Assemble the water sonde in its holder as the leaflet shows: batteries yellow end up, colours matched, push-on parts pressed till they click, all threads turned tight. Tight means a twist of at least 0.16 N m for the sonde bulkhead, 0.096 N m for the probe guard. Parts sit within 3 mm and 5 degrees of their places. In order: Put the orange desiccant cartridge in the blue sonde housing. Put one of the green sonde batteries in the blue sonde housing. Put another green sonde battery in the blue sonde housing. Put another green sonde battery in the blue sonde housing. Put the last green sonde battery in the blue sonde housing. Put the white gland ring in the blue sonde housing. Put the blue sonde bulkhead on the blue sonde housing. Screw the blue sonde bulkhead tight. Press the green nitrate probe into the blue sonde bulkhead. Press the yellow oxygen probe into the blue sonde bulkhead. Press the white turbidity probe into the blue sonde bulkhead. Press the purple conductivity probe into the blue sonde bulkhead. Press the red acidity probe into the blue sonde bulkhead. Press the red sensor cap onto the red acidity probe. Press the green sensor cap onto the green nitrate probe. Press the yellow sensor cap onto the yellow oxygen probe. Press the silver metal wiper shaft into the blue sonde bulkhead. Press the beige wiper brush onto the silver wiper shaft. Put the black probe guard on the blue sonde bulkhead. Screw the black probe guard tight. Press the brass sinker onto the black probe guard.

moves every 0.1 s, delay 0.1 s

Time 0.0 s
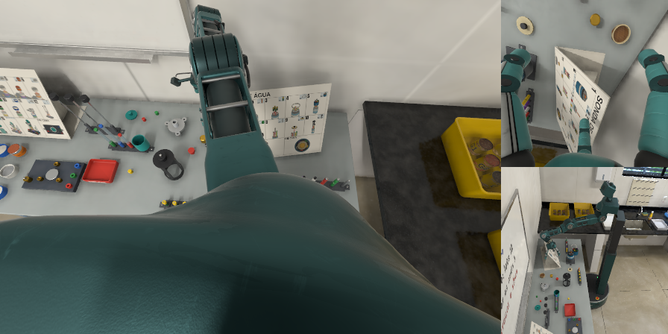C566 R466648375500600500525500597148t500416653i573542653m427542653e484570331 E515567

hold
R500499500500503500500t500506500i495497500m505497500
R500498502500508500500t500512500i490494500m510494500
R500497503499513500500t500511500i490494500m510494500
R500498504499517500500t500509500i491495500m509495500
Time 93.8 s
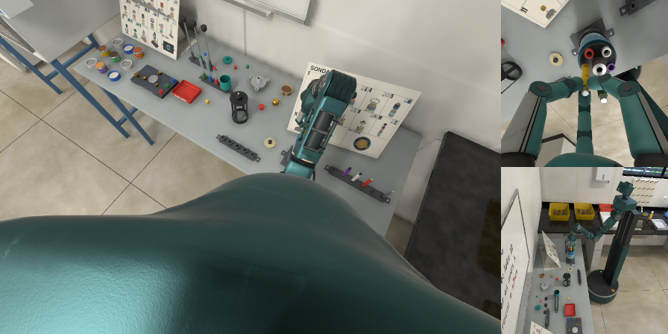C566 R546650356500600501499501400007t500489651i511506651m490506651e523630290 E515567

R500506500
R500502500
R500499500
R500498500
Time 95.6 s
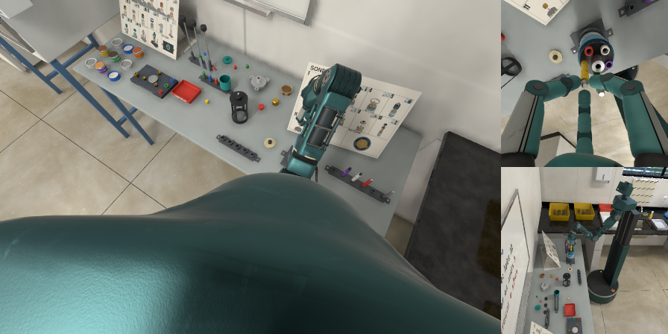C566 R547645355499600500503500400015t500485651i514508651m486508652e524629292 E515567

R537511488500508499500t500498501i501501501m498501501
R544520484500510500500
R545525483500511500500
R544528482500511499500t500499500
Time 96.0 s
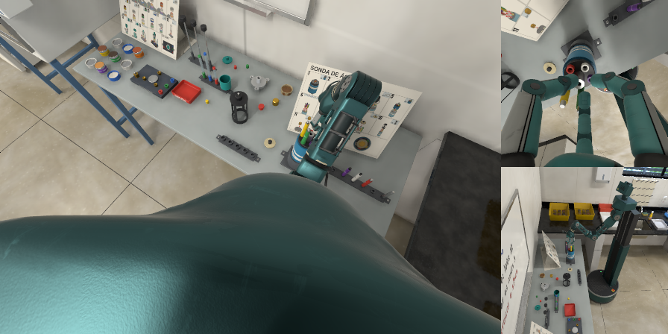C566 R561648351500600500492500400020t500481652i516509652m484509652e529629288 E515567

R542529482500510499500
R540530481500510499500
R538532480500510499500
R537534480500510499500
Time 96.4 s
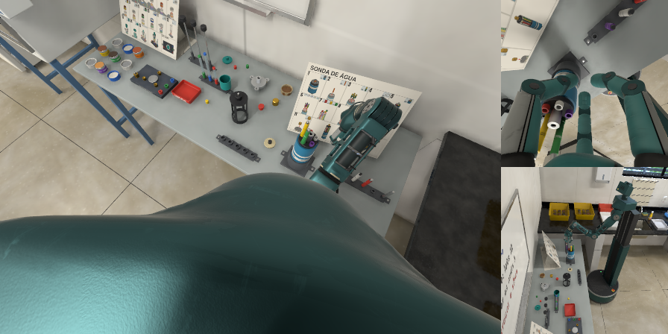C566 R579661343500600500477500403021t500481652i516509652m484509652e534630282 E515567

R536535480500511500500
R536535479500511499500
R536534479500510499500
R533531481500509499500
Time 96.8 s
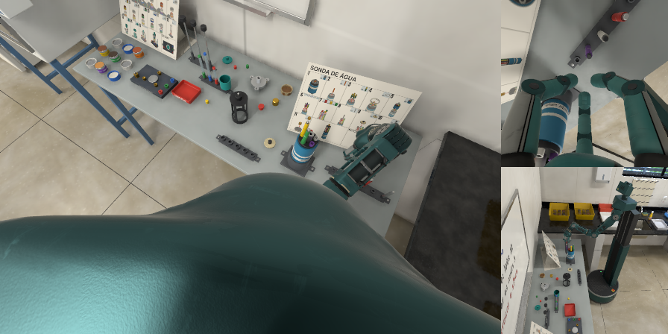C566 R594676334500600499462499407021t500481652i516509652m484509653e538630277 E515567

R528525485501508499500
R519516490501505499500
R508507496500502499500
hold
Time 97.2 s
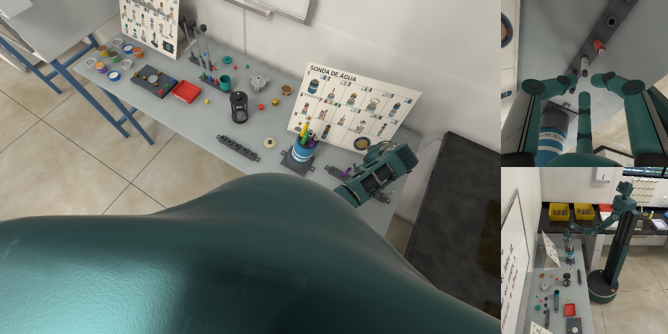C566 R606686327500600500452500412021t500481652i516509652m484509653e543628275 E515567

R499499501
hold
hold
R500507500
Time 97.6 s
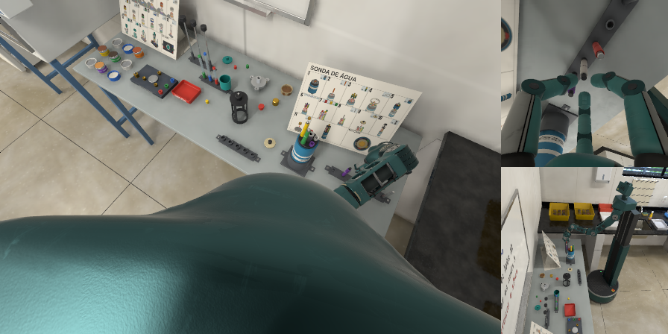C566 R607687327500600500452500412021t500481652i516509652m484509653e543628275 E515567

R500514500
R500517501501500500500
R500517501
R500515500
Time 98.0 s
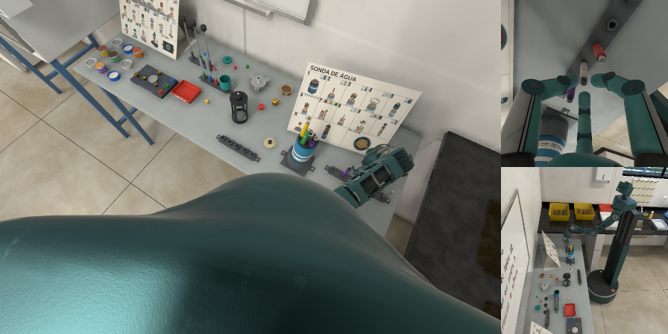C566 R607691327500600500452500412021t500481652i516509652m484509653e543628276 E515567

R500513499500500500500
hold
R499503500
hold
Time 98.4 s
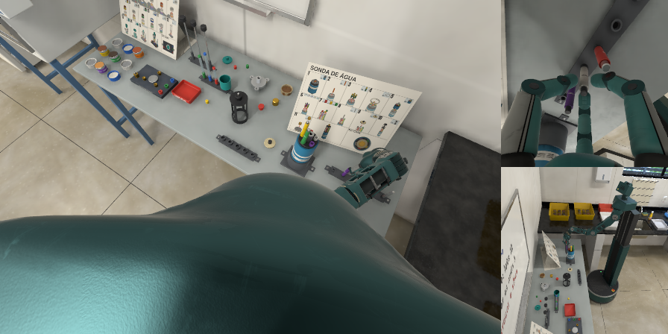C566 R607697327500600500452500412021t500481652i516509652m484509653e544628276 E515567

hold
R500500500500501500500t500502500i499499500m502499500
R500500500500502500500t500504500i497498500m504497500
R500500500500503500500t500504500
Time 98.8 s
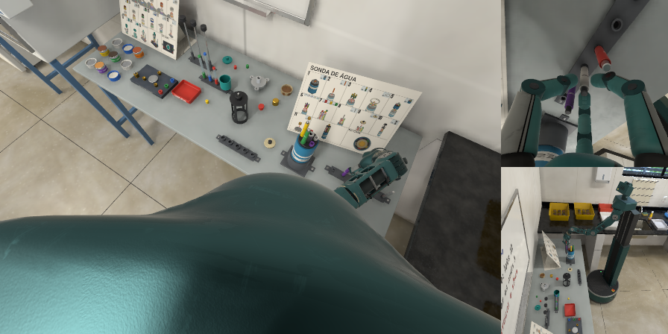C566 R607697327500600500451500413021t500481652i516509652m484509653e544628276 E515567

R500500500500503500500t500504500i496498500m505497500
R500500500500503500500t500504500i496498500m505497500
R500498500500503500500t500504500
R500491500t500501500i499500500m502499499
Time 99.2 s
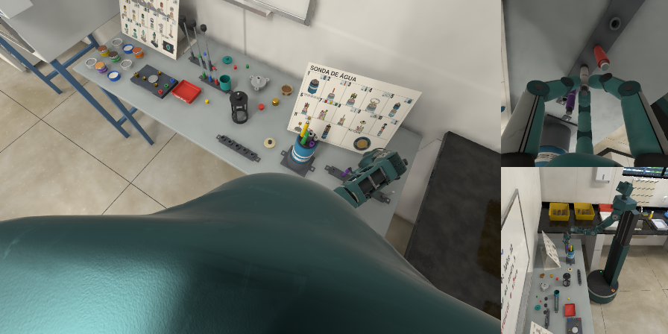C566 R607697327500600500448500415012t500485652i513507652m488507653e543628276 E515567

R500482500t500510494i488493492m514492491
R498473500500499500500t500519488i477487483m525486481
R495467501500498500500t500524484i470483476m530482474
R488461503500494500500t500523486i472484478m529483476
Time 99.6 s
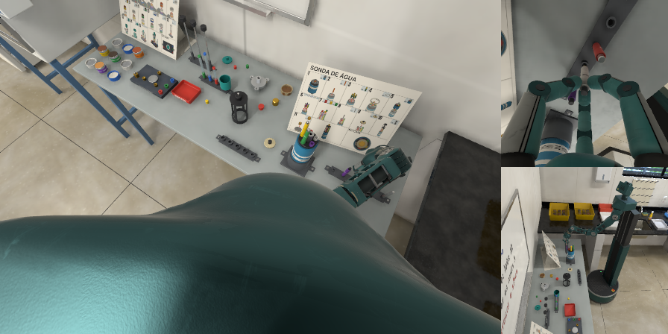C566 R606690327500600500447500415008t500487652i511507651m490506652e542629275 E515567

R480457504499490500500
R473458507499488500500
R468462511500486501500
R465466514500485501500
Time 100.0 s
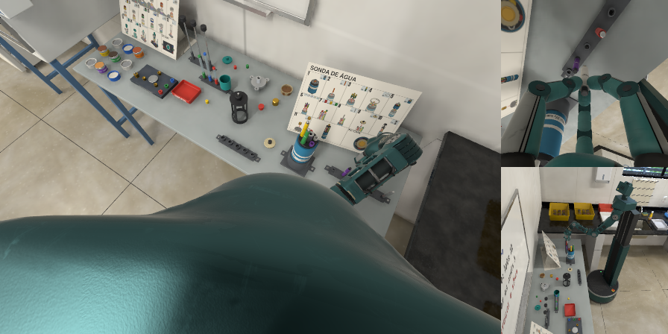C566 R599673329501600500457501410007t500488651i511506651m491505652e539631275 E515567

R464468517499485501500
R463470519499486501500
R463471521500486501500
R462471522500486501500
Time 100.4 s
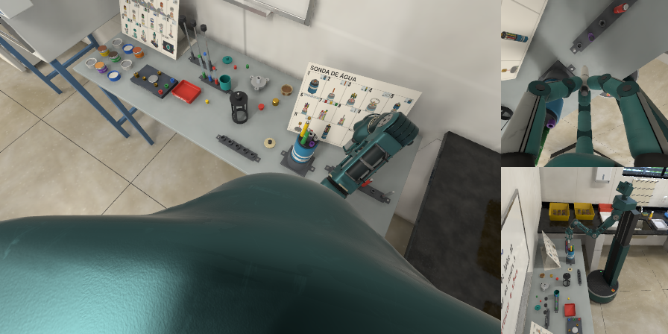C566 R584659336501600500477500403007t500488651i511506651m491505652e536631279 E515567

R462472523500486501500
R464472523500487501500
R465472522500488501500
R470476518500490500500t500520488i475485481m526485480
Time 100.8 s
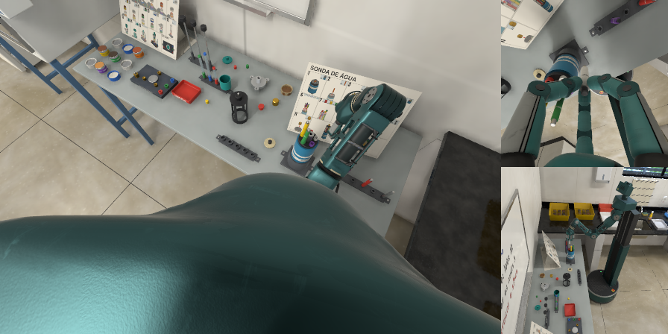C566 R568647345500600500497500400007t500488651i511506651m491505652e533628286 E515567

R478482513500492500500t500515492i480488487m521488486
R488490507500495501500
R495496502
Rt500516491m521488486
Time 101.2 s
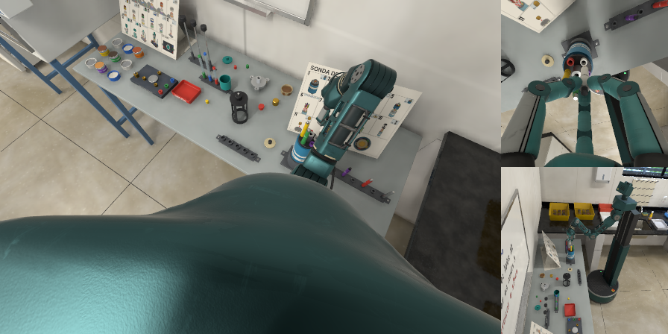C566 R558639351500600500509500400008t500487651i511506651m490506652e532625292 E515567

hold
hold
hold
R500509500
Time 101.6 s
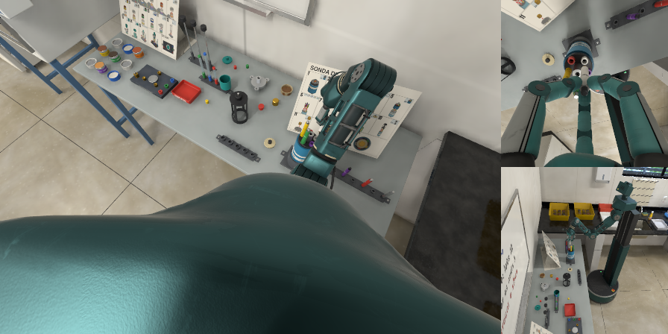C566 R558639351500600500510500400008t500487651i511506651m490506652e532625292 E515567

R500516500500500501500
R500517499
R501513500
R500512500
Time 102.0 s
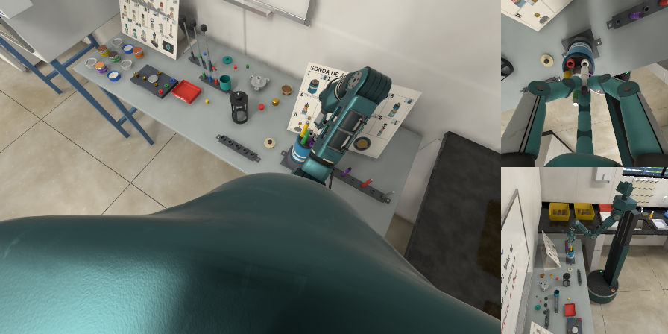C566 R558645351499600500510500400008t500487651i511506651m490506652e531627290 E515567

R500512500
R499512500
R500510500
R500508499t500517490i479487485m522488484
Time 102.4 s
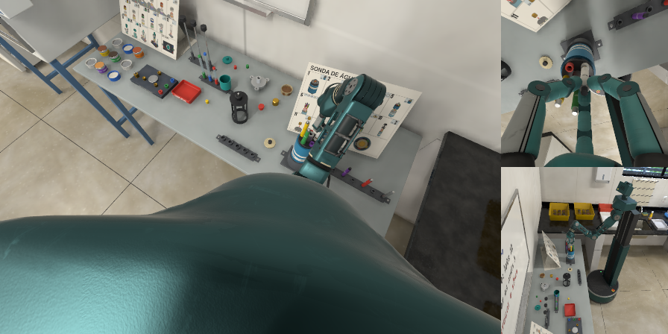C566 R558649351499600501510501400008t500487651i511506651m490506652e530629289 E515567

Rt500520488i476485482m525486481
R500506500t500522487i473484480m527485479
Rt500523486i472483478m528484478
Ri472483478
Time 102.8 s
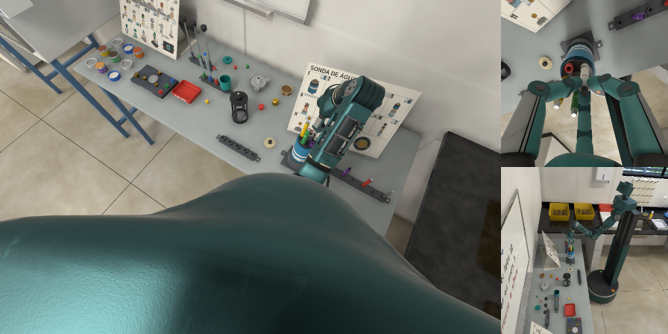C566 R558650351499600501510501400007t500488651i511506651m491505651e529629288 E515567

R500508500i472483478
R500512500
R500512499
hold
R500504500
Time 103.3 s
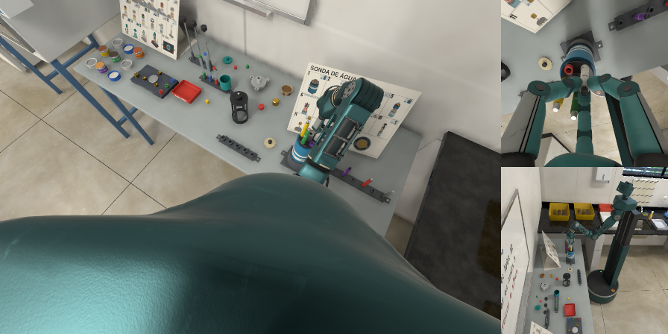C566 R558651352499600501510502400007t500488651i511506651m491505651e529629288 E515567

R500500500
R500499500
R500498500
Rt500521487i475484481m525486481
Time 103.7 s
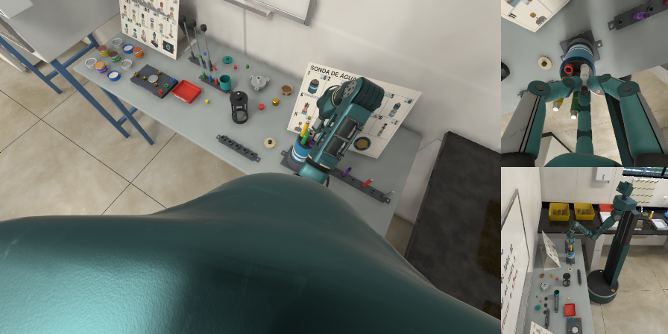C566 R558650351499600500510501400007t500488651i511506651m491505651e529629288 E515567

R500498500t500516491i480488487m520489487
Rt500518489i478486484m523487484
Rt500521488i475484481m526486481
Rt500517490i479487485m521488485
R500498500500501500500t500506497i493495496m508496496
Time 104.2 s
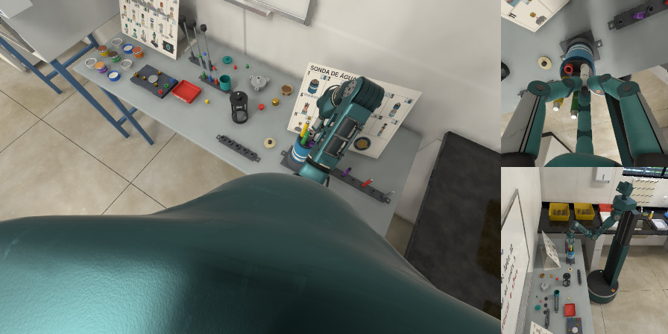C566 R558650351499600500510500400007t500488651i511506651m491505652e529629288 E515567

R500498500500502500500t500499500i501500500m499500500
R500499500500503500500t500499500i501501500m499501500
R500498500500503499500t500498500i501501500m499501500
R500491500t500498499i501501499m499501499
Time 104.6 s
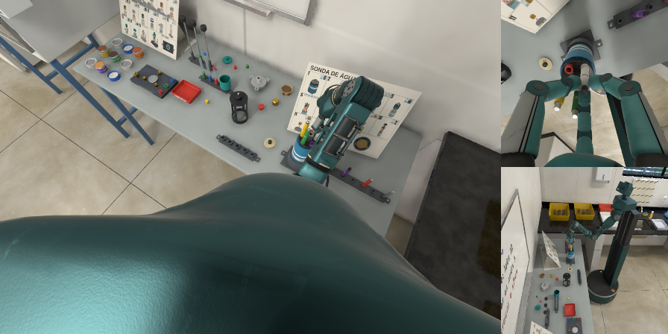C566 R558650351499600500506500400012t500485652i513508652m488507653e529629288 E515567

R500484499t500497499i502501499m498501499
R504487498t500498500i502501500
R509496496m496502501
R518511492t500499501i502501501
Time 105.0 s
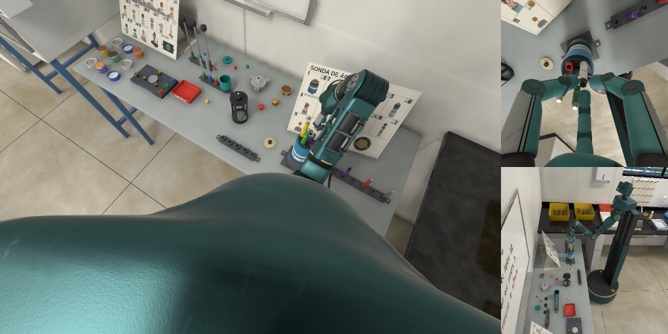C566 R559645351500600500506500400016t500482651i515509651m487508652e530628289 E515567

R525525488499499500500t500499501
R530534486m498501500
R531536486500499499500
R532537486500499499500t500499500
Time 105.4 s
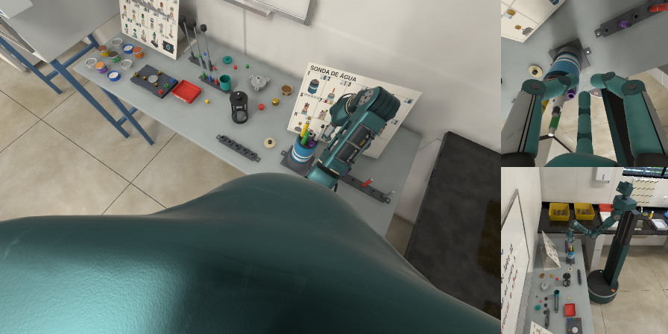C566 R570656346499600499507499400020t500481652i516509652m484509652e533629285 E515567

R532537486
R533536485501499500500
R532535485
R532535486500499499500
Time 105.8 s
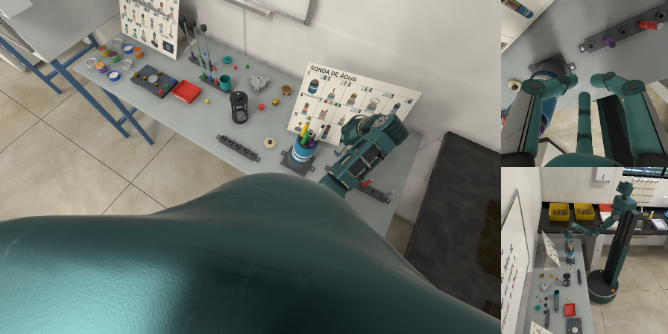C566 R584672339499600500508500400022t500480652i516509652m483510652e537630280 E515567

R531534486500499499500
R526529488
R520521491
R510511495500499499500
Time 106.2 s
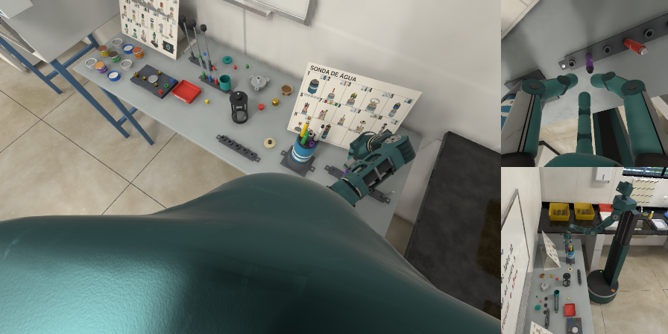C566 R595685334499600499509500400022t500480652i516509652m483510652e543627278 E515567

R503503498
hold
hold
R500507500
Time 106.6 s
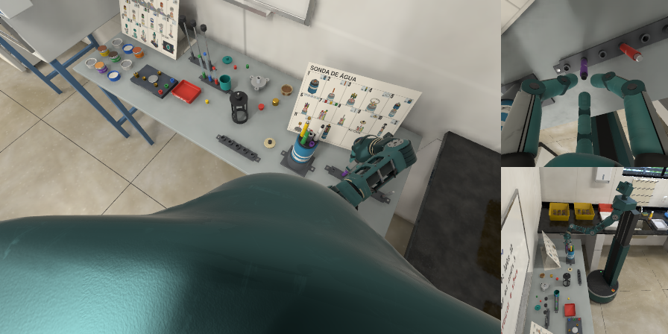C566 R597687333500600500510499401022t500480652i516509652m483510652e545626278 E515567

R500514501
R500518500501500500500
R500517500
R499516500
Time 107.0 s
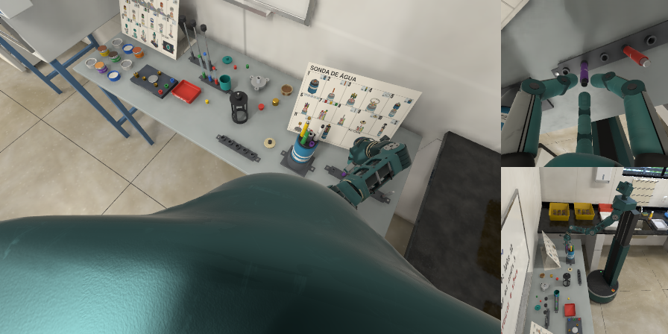C566 R597693333500600500510500401022t500480652i516509652m483510652e545626278 E515567

R499512500500500500500
R500507500
hold
hold
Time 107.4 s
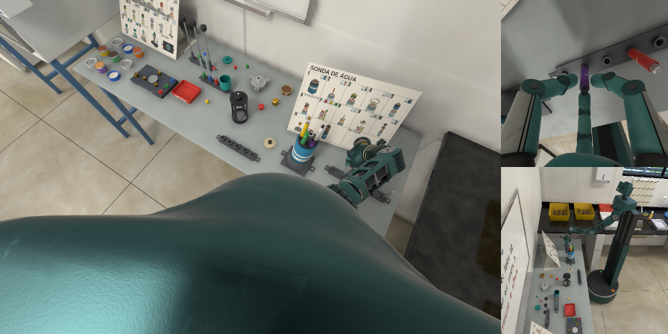C566 R597697333500600500510500401022t500480652i516509652m483510652e546625279 E515567

hold
R499500500500501500500t500505500i497498500m504498500
R499500500500502500500
R500500500500503500500t500505500m504498500
R500500500500503500500t500505500i496498500m504498500
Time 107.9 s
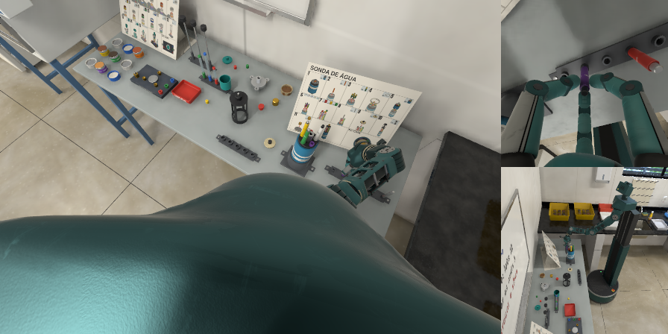C566 R597697333500600500508500400015t500485652i514508652m486508652e546625279 E515567

R500500500500503500500t500505500m504498500
R500498500500503500500t500501500i496498500m504497500
R500491500t500508495i490494494m511493493
R499482500t500518489i478488485m522487484
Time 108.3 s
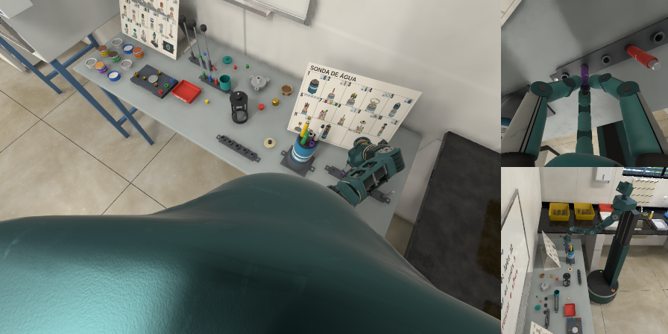C566 R597696333500600500504500400011t500487653i512507653m488507653e545626278 E515567

R496472501t500525484i471483476m530483475
R490466502
R481462505500501500500m528484477
R472461507500502500500i473484478
